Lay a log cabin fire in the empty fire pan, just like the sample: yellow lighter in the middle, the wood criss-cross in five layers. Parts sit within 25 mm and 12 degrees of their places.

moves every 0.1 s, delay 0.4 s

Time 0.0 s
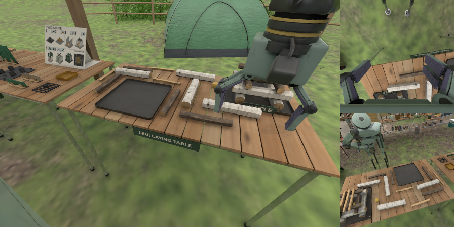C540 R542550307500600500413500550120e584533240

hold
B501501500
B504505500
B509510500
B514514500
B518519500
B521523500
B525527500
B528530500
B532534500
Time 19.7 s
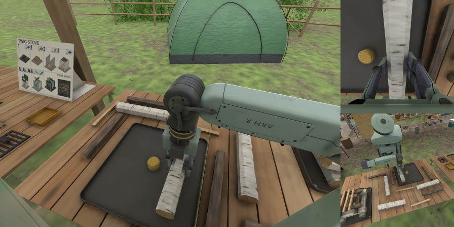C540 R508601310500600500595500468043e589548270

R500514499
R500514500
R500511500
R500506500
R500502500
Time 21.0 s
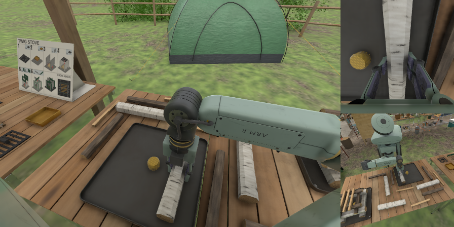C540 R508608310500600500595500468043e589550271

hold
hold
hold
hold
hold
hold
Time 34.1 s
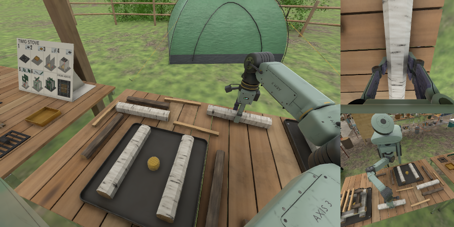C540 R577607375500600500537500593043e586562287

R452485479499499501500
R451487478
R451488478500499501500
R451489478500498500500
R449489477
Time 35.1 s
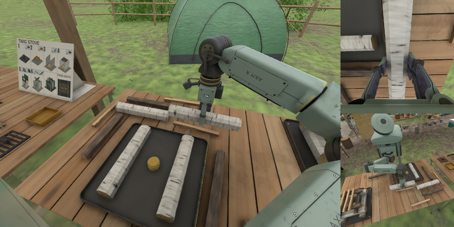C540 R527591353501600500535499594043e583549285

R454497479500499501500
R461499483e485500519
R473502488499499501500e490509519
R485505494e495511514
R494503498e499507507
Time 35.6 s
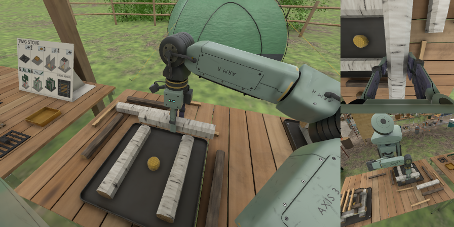C540 R501589341501600500533499594043e575542292

hold
hold
hold
R501504500
R502509500
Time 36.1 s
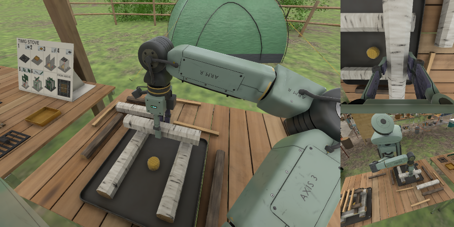C540 R493590338500600499532501595043e572546298

R501513500
R500515500
R500511500
R500506500
R500502500
hold
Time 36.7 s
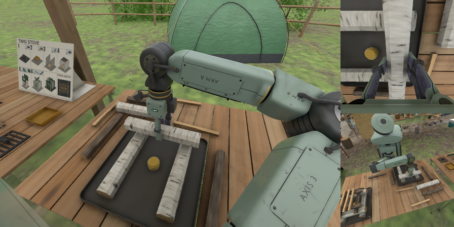C540 R493595338500600499532501595043e573548298

hold
R500501500500500500512
hold
hold
hold
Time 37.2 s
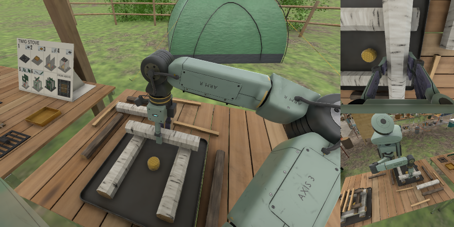C540 R493598338500600500532500595043e574549299

hold
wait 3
R500492500
R500481500
R499467501
R497458506500500500512
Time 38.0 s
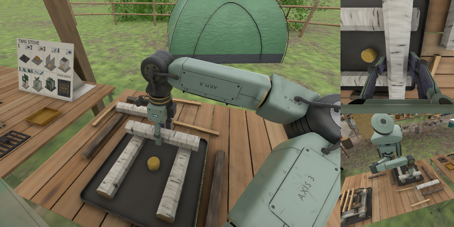C540 R493598338500600500532500595056e574549299

R489463521
R480477536500499499500
R475492546
R473503548501499500500
R474510548
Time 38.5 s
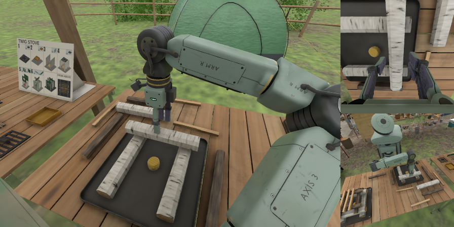C540 R491581342499600500532500595063e568542300

R474514548501499500500
R474518547
R476522545501499500500
R480526538
R485528528502499500500
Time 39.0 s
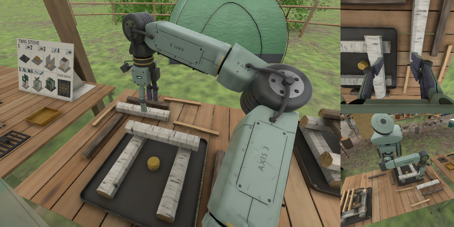C540 R478582368500600499530501595068e548542316

R491523516
R497517507
R499509502
hold
hold
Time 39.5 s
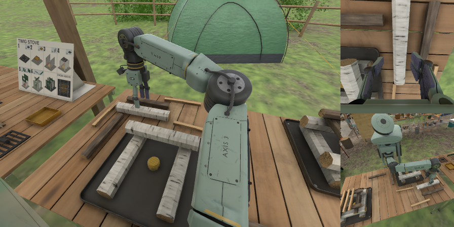C540 R468594385500600499529501596068e534550326

hold
R501508501
R501517502
R501524502
R500526501500500500467
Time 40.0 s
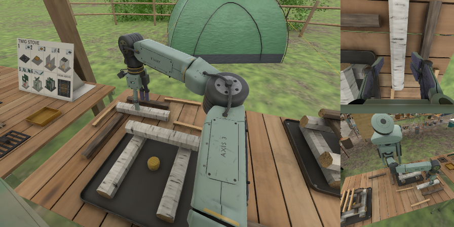C540 R468597386500600500529500596068e534551326

R500521500
R500514500
hold
hold
R500500500
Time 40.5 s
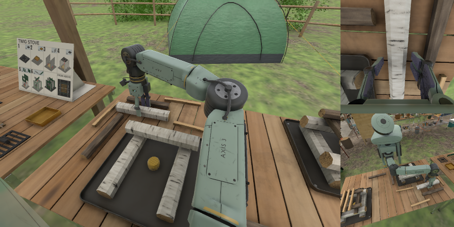C540 R468608387500600500529500596064e536556327

hold
hold
R500493500
R500483500
R500468500
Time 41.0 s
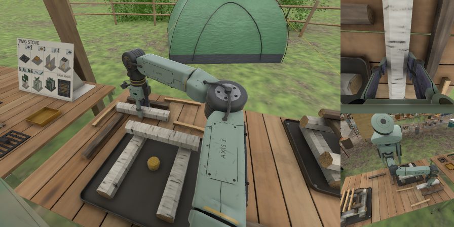C540 R468610387500600500529500596044e536557328

R501457497
R501453487
R502458476
R505467465
R506475457499501500500
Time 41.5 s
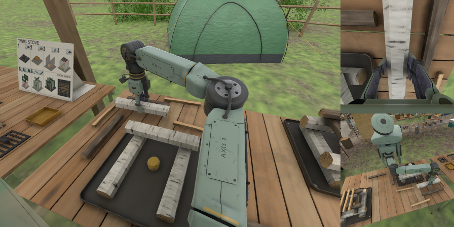C540 R468597386500600500529500596043e534551326

R506483452
R506489451
R507493450
R507495449499501500500
R506498448e522505489
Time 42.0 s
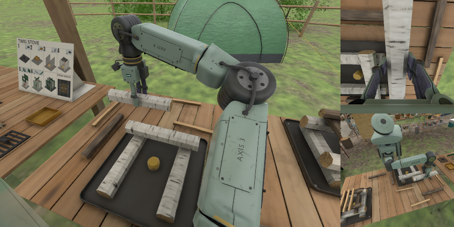C540 R470581367500600501530499595043e544541318

R506500449e520513495
R507501450e518508492
R507502449499501500500
R507503448
R506505449
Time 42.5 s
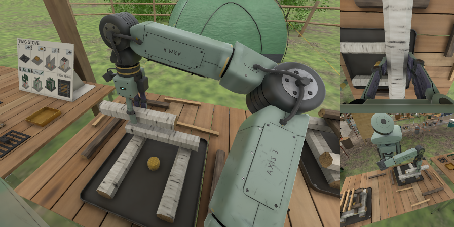C540 R474579339500600501531499595043e556541310

R506507450
R506509451
R506514456499501500500
R504517466
R502515479
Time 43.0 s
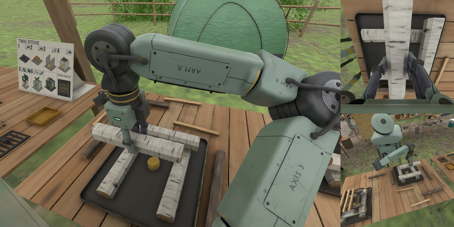C540 R477582311500600501532499595043e565540302

R501511490
R500506497
hold
hold
hold
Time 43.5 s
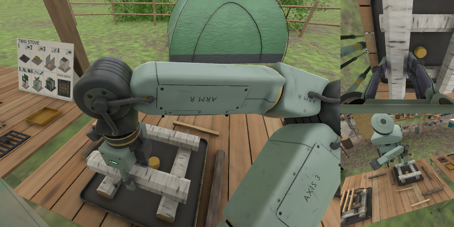C540 R479589296500600501532499595043e568540299

R500504500e500508506
R500510499e500514511
R500513499e499518514
R500514499
R500511500
R500506500
